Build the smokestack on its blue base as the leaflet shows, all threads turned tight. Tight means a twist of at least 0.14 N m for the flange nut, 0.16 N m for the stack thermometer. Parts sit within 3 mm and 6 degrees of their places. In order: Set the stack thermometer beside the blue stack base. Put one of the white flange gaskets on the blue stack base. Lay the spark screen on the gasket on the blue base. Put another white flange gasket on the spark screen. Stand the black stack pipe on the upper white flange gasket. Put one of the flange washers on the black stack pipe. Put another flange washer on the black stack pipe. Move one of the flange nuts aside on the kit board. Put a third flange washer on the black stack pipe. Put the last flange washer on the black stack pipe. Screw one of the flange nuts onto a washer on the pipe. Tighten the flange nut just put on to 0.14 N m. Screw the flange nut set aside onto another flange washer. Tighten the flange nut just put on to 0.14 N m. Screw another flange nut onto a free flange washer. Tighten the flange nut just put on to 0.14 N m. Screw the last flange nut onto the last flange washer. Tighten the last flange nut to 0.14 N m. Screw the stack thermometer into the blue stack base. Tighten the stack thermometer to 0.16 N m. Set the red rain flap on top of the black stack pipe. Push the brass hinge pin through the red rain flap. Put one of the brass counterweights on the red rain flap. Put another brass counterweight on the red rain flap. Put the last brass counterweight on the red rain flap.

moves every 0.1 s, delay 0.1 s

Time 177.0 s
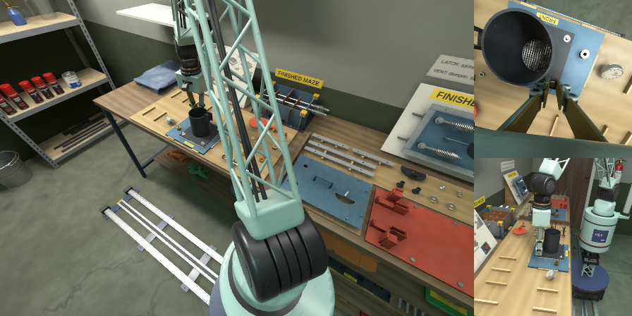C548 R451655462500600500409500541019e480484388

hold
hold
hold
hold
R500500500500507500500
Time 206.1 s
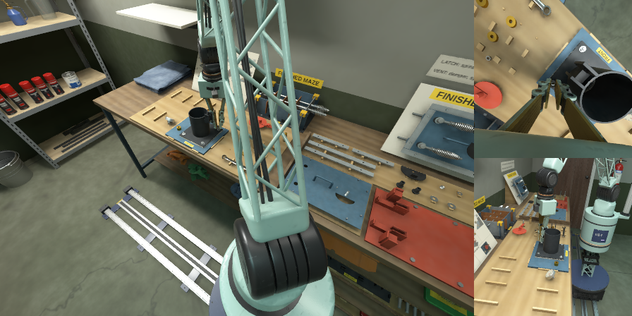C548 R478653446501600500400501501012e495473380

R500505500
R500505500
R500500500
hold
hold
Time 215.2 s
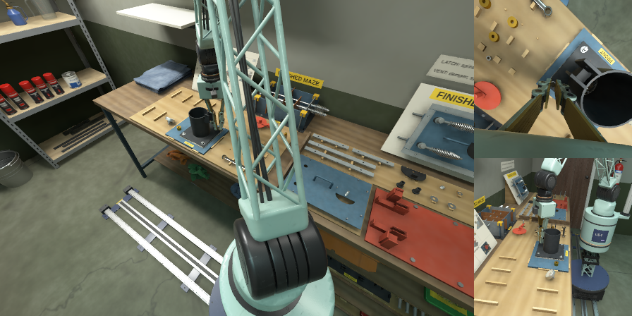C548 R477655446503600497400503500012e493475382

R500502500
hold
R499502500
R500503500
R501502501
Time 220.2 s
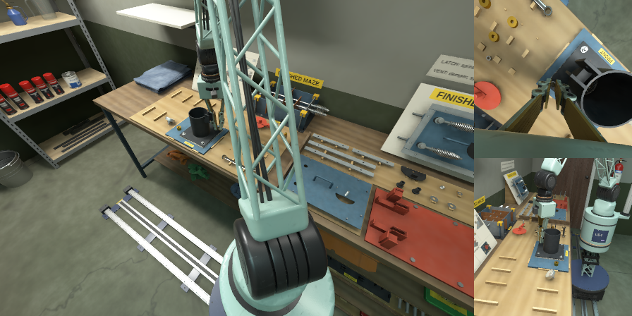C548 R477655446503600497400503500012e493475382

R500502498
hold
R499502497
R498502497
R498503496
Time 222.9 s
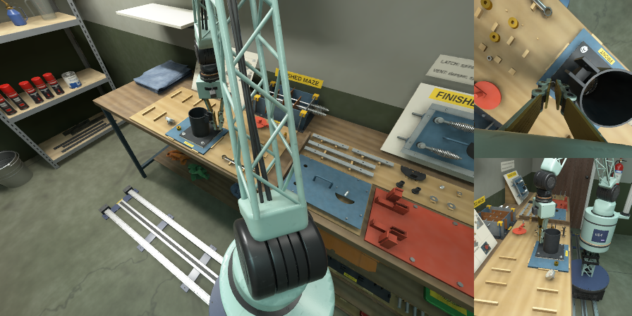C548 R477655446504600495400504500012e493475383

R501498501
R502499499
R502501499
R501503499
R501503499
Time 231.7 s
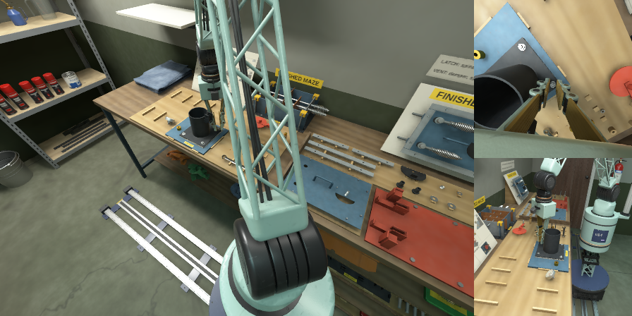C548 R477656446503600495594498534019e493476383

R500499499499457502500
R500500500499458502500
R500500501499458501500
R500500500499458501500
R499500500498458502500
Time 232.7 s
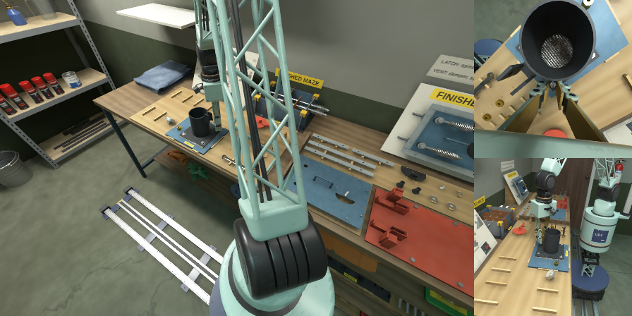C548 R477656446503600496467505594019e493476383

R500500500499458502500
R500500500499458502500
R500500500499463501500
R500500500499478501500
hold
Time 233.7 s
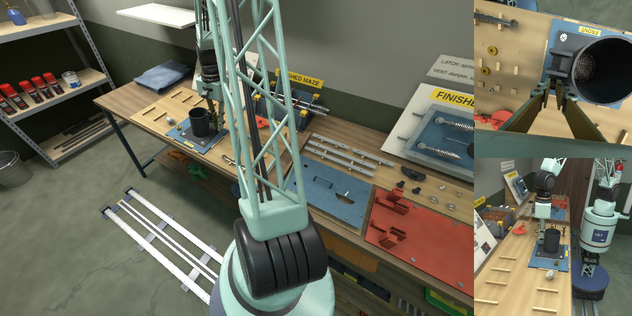C548 R477656446503600496412505548013e493476383

hold
hold
R500500500500505500500
R500500500501520499500
R500500500501535498500
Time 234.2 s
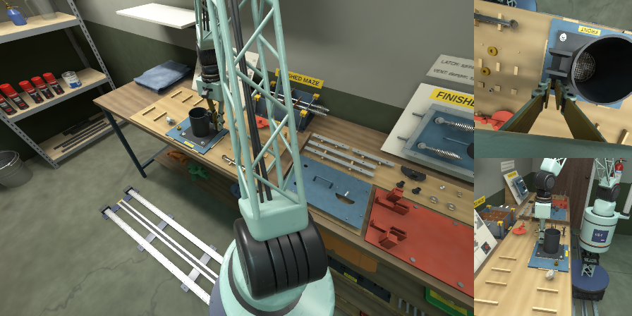C548 R477656446503600496415505553012e493476383

R500500500502542498500
R500500500501542497500
R500500500501542497500
R500500500501542498500
R500500500502542498500
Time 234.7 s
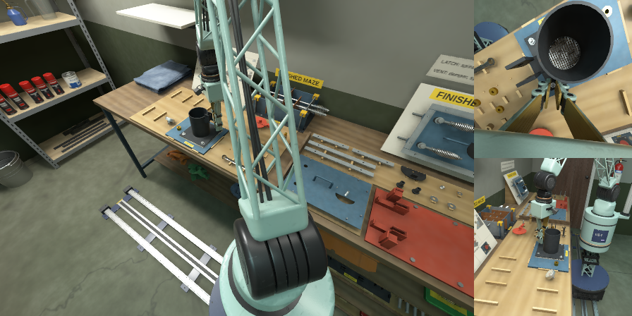C548 R478656446504600496475505597012e493476383

R500500500501542498500
R500500500501542498500
R500500500501542498500
R500500500502543498500
R500500500502543498500
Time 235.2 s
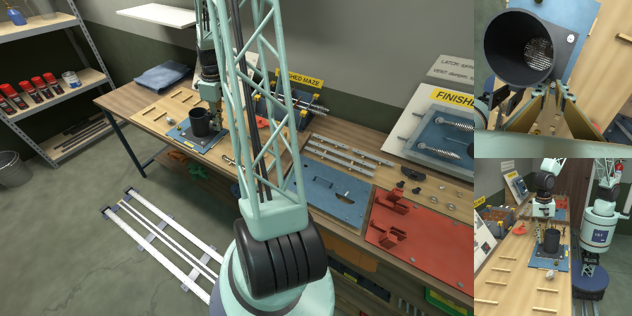C548 R477656446503600495550502587012e493476383

R500500500502542498500
R500500500501542498500
R500500500501542497500
R500500500502542498500
R500500500502542498500
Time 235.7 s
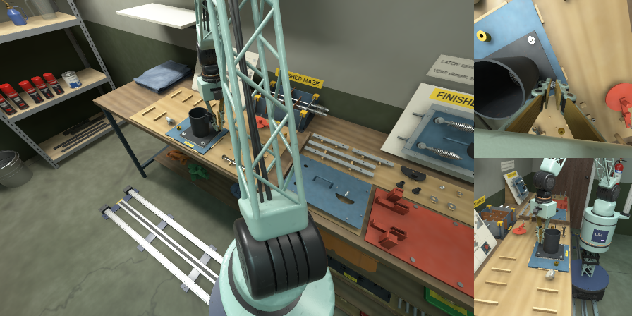C548 R477656446503600495596498527012e493476383

R500500500502542497500
R500500500501542497500
R500500500502542497500
R500500500502542498500
R500500500501543497500
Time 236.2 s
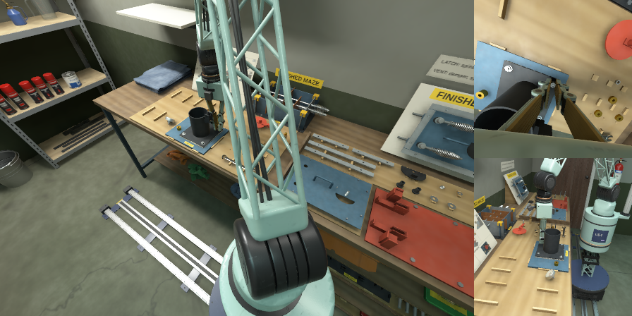C548 R477656446503600496588496452012e493475383

R501500500501543497500
R501500500501542497500
R501500500501542498500
R500500500501542498500
R501500500501542498500
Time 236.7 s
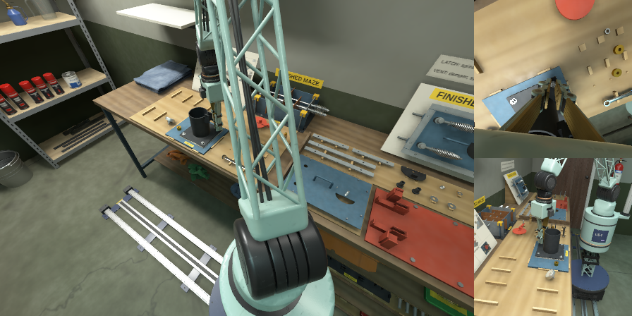C548 R477656446503600496529495404012e494476383

R500500500501542497500
R501500500501543498500
R501500500501543498500
R501500500501542498500
R501500500501542497500
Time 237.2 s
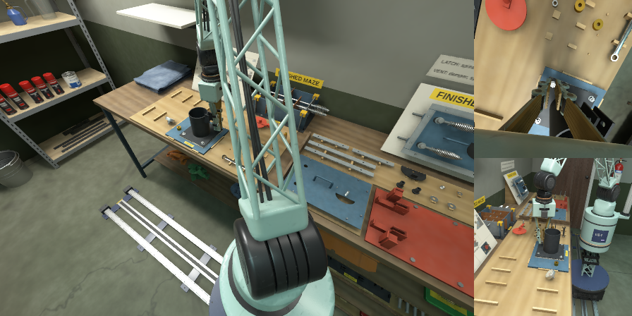C548 R477656446503600496460497408012e493476383

R501500500502542497500
R500500500502534498500
R500500500501518499500
hold
hold
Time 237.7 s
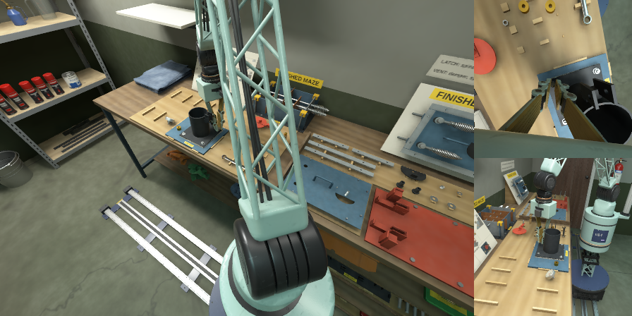C548 R477656446503600496414501448012e493476383

R501500500500500500510
R501500500500500500507
hold
hold
R500500500500498500500
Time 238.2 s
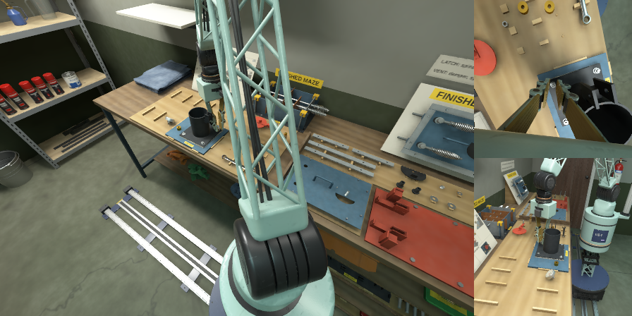C548 R478656446503600496414501449019e493476383

R499500500499485500500
R500500500499469501500
R500500500499459502500
R501499499499457502500
R500500500498458502500
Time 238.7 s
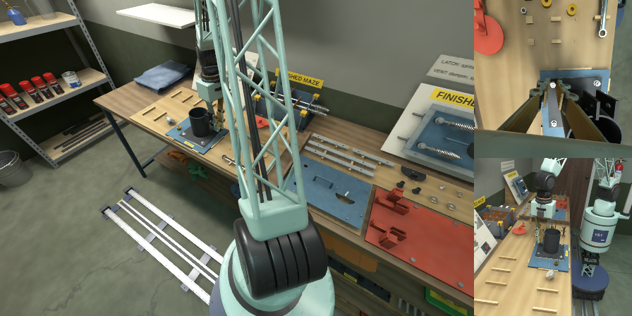C548 R477656446503600496445499416019e493476383

R499500500498458502500
R500500501498458502500
R500500500499458502500
R500500500499458502500
R500500499499457502500
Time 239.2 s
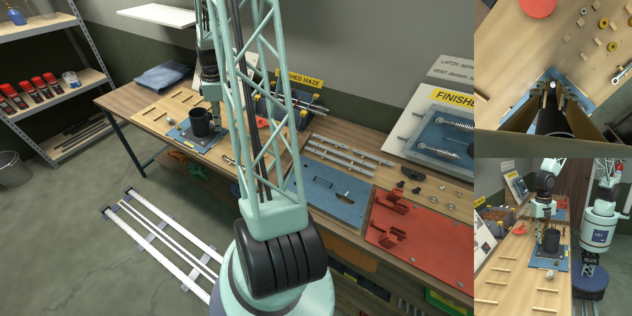C548 R477656446503600496519495402019e493476383

R500500500499458501500
R500500500498458501500
R500500500498458502500
R500500500498458502500
R500500500499458502500
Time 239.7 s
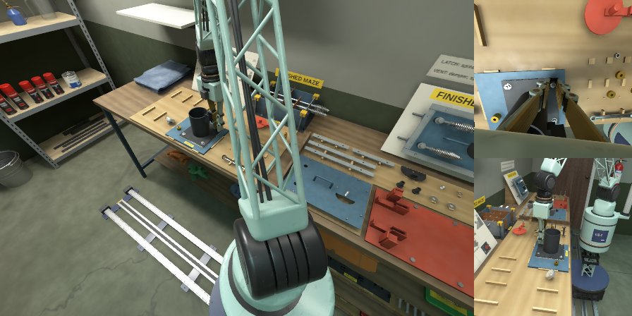C548 R478656446503600496583495444019e493476383

R499500500499458502500
R501500500499458502500
R500500500498458501500
R500500500498458501500
R500500500499458502500
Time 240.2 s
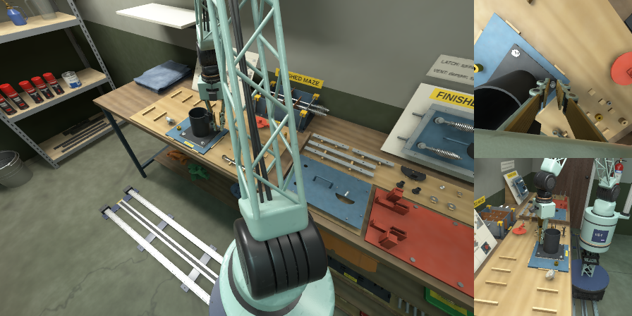C548 R477656446504600496598497517019e493476383

R500500500499458502500
R500500500499458502500
R500500500499458501500
R500500500498457501500
R499500500498457502500
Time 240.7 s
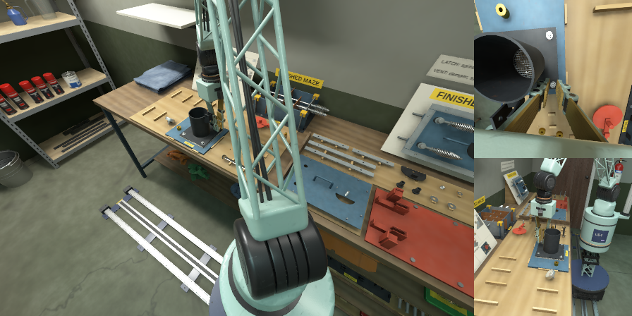C548 R477656446504600496558501581019e493476383

R500500501498458502500
R501500500499458502500
R500500500499458502500
R500500499499458502500
R500500500499458502500
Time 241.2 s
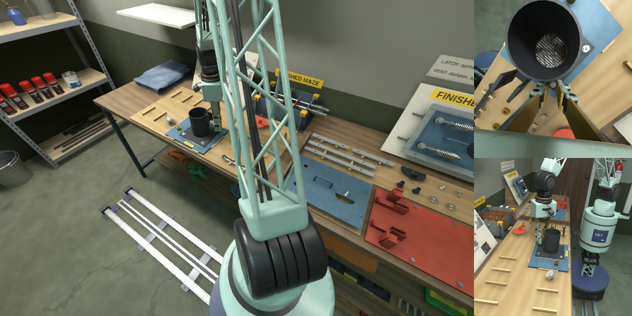C548 R477656446504600496485505599019e493476383

R500500500499458502500
R500500500498458502500
R500500500498458501500
R500500500499462501500
R500500500499476501500
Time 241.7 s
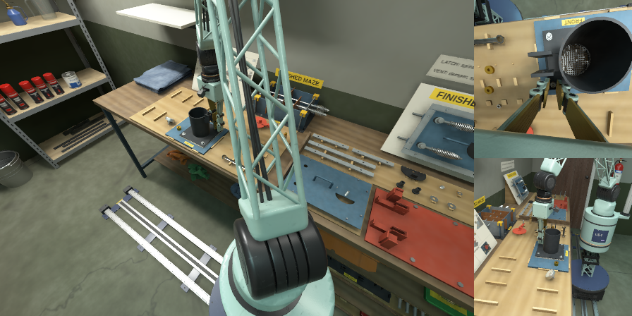C548 R477656446504600496420506560019e493476383

hold
hold
R500500500500501500481
R500500500
hold
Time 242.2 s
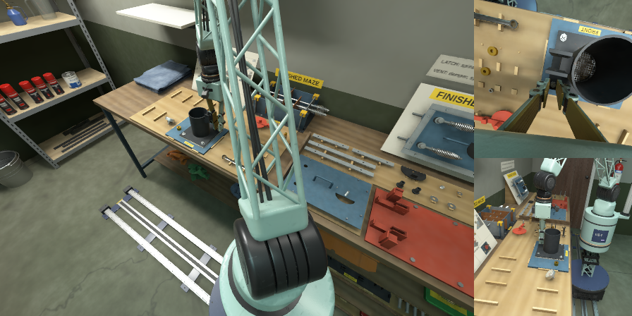C548 R477656446504600496413505549017e493476383

hold
hold
hold
R500500500500504500500
R500500500501519499500
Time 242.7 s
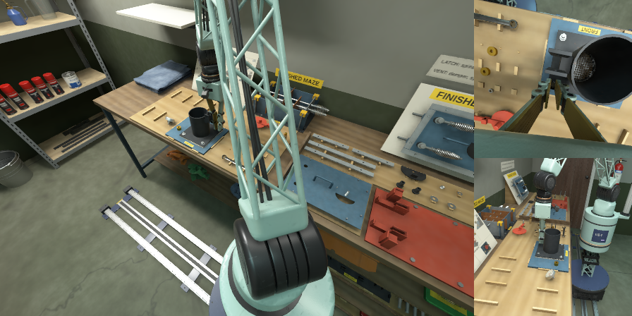C548 R477656446503600496413505549012e493476383

R500500500501534498500
R500500500501541498500
R500500500501542498500
R500500500501542497500
R500500500502542497500
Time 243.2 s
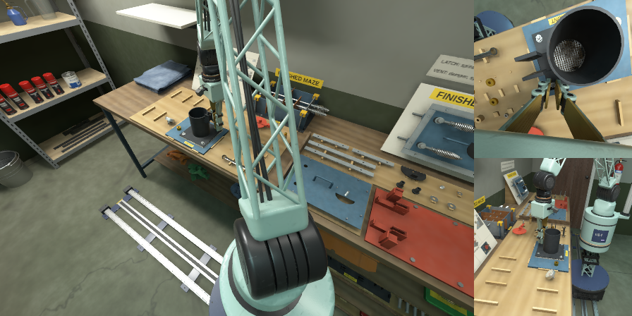C548 R477656446502600496460505591012e493476383

R500500500501542497500
R500500500501542499500
R500500500501542499500
R500500500502542498500
R500500500501543497500
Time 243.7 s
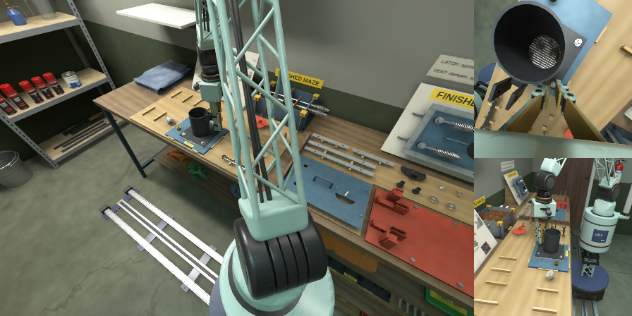C548 R477656446503600496535503594012e493476383

R500500500501542498500
R500500500502542499500
R500500500502542498500
R500500500502542497500
R500500500501542498500
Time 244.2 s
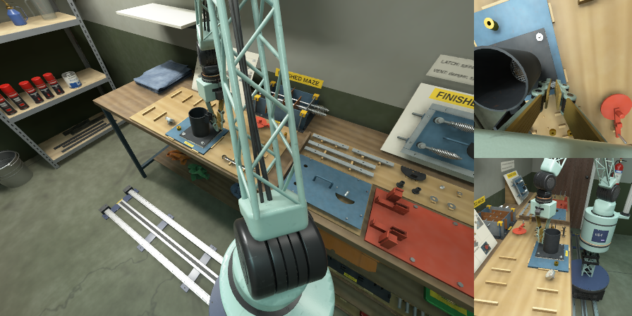C548 R477656446503600496590499543012e493476383

R500500500502542498500
R500500500502542498500
R500500500502542497500
R500500500502543498500
R500500500501543498500
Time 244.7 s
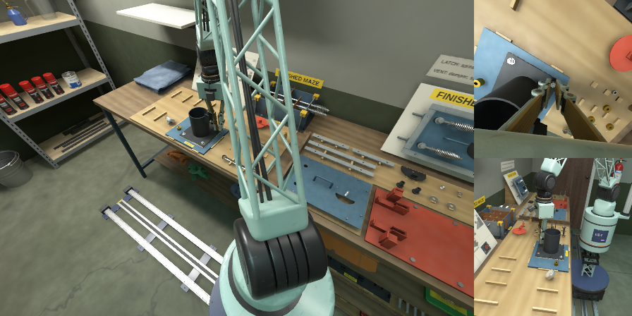C548 R477656446503600496594496468012e493476383

R501500500501542498500
R501500500501542497500
R501500500502542497500
R500500500501542497500
R500500500501542498500
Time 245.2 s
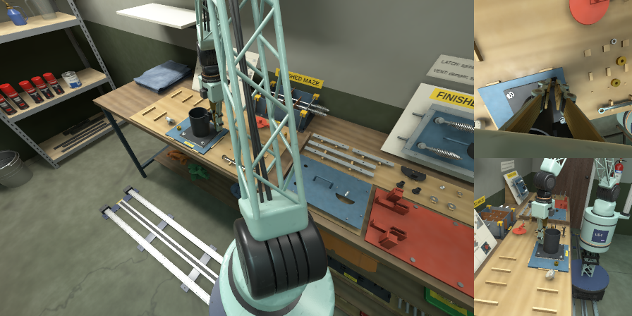C548 R477656446503600497544495410012e493476383

R501500500501542498500
R501500500501542497500
R501500500501542497500
R501500500501542498500
R501500500502542498500
